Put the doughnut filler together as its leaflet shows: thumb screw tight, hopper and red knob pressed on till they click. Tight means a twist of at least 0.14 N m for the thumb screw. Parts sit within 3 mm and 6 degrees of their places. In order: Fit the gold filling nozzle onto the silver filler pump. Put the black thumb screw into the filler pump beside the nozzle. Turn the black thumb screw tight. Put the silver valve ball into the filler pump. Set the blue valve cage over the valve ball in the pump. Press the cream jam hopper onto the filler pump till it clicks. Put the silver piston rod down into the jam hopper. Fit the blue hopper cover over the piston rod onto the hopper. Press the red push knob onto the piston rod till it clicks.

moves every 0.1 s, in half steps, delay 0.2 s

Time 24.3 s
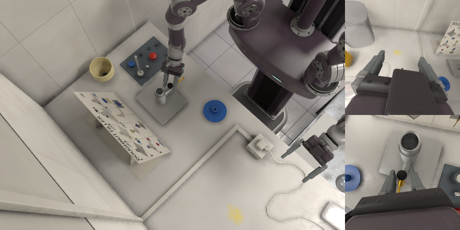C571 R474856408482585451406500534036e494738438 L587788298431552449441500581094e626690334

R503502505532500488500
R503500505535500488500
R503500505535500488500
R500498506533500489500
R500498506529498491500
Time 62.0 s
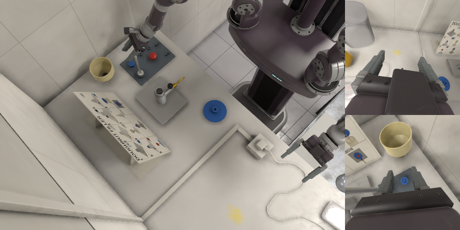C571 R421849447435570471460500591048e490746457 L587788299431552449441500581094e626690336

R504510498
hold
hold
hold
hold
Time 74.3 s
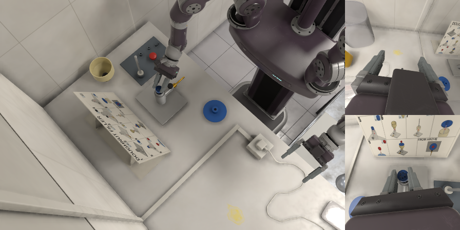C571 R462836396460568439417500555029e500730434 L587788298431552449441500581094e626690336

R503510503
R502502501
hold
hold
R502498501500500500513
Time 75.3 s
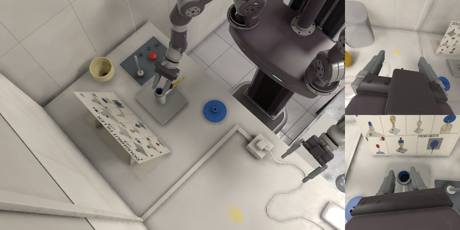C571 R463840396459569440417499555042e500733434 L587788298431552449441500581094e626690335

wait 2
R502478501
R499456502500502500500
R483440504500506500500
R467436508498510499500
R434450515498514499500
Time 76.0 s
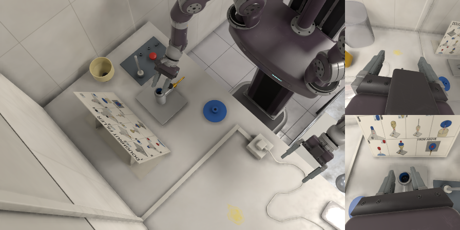C571 R462834396459569440417499556042e501729434 L587788298431552449441500581094e626690335

R407472522500520500500
R393488526499522502500
R391494528499522502500
R393498535500522500500
R397498540500522500524
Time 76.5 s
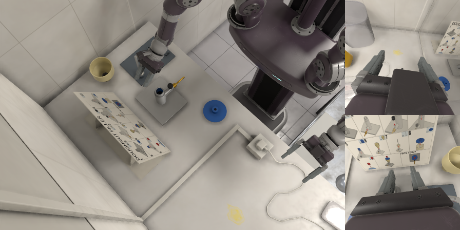C571 R441825401450568446427500568042e498722436 L587788298431552449441500581094e626690336

R400498548500524503500
R403498554500524503500
R405498561500524503500
R408500566502524501500
R413502570500524500500
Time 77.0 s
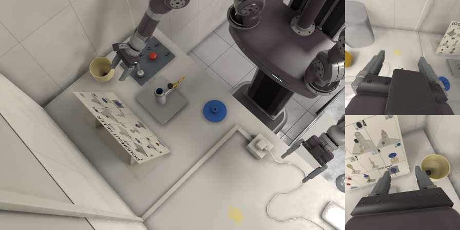C571 R414825412440568457442501582066e488728440 L587788298431552450441500581094e626690335

R417504571499522502500
R428516565500518503500
R441530552502516501500
R464540532502512501500
R487542515
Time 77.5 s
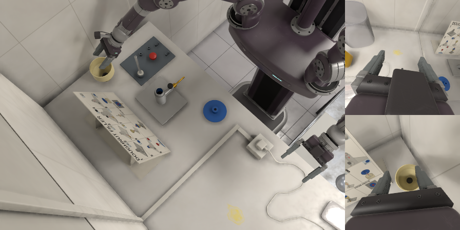C571 R392828430433567468458501591066e479737446 L587788299431552449441500581094e626690335

R499526504
hold
hold
hold
R504510493
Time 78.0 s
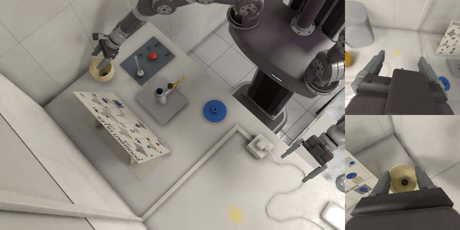C571 R389835433432567471461500592066e477747448 L587788299431552449441500581094e626690336

R503524487
R505534488500502503500
R502536494
R504532498
R503522500
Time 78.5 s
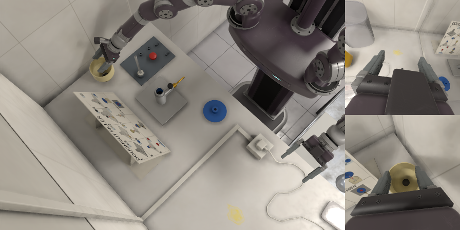C571 R389841430431567472462500592066e478752446 L587788298431552449441500581094e626690336

R503512500
R503506500500500500528
R500502500
hold
hold
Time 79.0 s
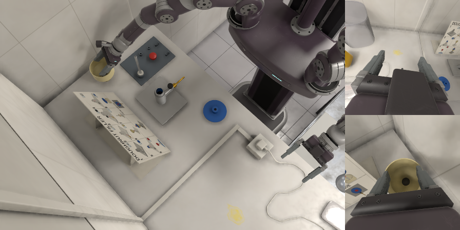C571 R389846430431567472462500592084e478758446 L587788299431552449441500581094e626690336

hold
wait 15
R504480501
R504454501500498500500
R500424500
R500408500500496500500
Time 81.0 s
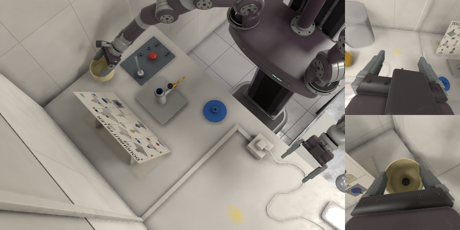C571 R390845430431567472462500593086e478757446 L587788299431552449441500581094e626690335

R501394498500494500500
R507388498500494500500
R519390493499494502500
R534396485499490502500
R562416472498486499500
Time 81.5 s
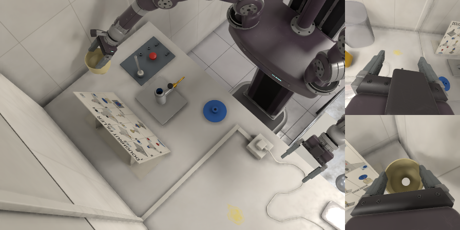C571 R390822430432567470459500591087e479735447 L587788299431552449441500581094e626690336

R584440461498484499500
R597466455500482500500
R603484452500482500500
R606498451500480500500
R606508451500478500500e537478487
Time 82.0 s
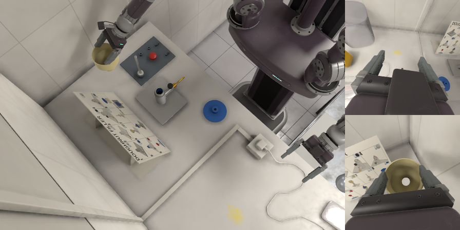C571 R407804422436566462449500586087e489713445 L587788299431552449441500581094e626690336

R604514453498478499500e532484488
R604516453498476499500e533488486
R607518453500476500500e533494486
R606516454500474500500e529494485
R600514457498474499500e525498487
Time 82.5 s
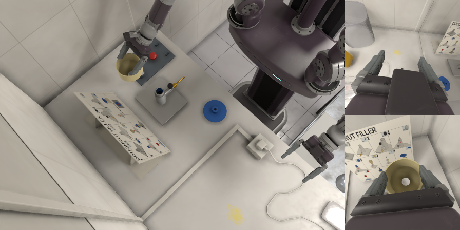C571 R434806409444567451434500575087e500708441 L587788298431552449441500581094e626690335

R591514460498476499500e522500487
R574512466498480499500e516502488
R556508475498484499500e511502491
R532504488e505500494
R513500498e501500498
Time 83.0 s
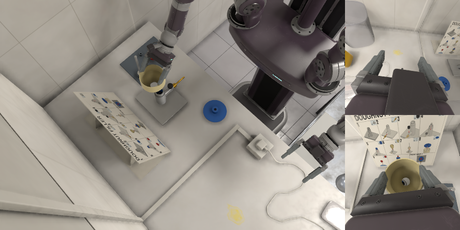C571 R457810399454567441421499561087e507707437 L587788298431552449441500581094e626690335

Re500500500
R502498501
hold
hold
hold
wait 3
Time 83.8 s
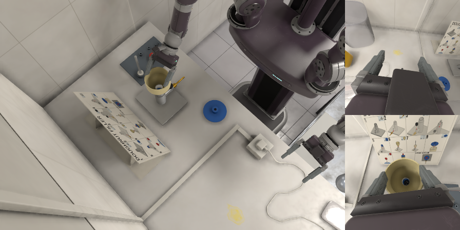C571 R462811396458567439418500557087e508707436 L587788298431552449441500581094e626690335

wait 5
R500508497
R498518493
R500522494
R501522498
R502524501
R502526501
R502516501
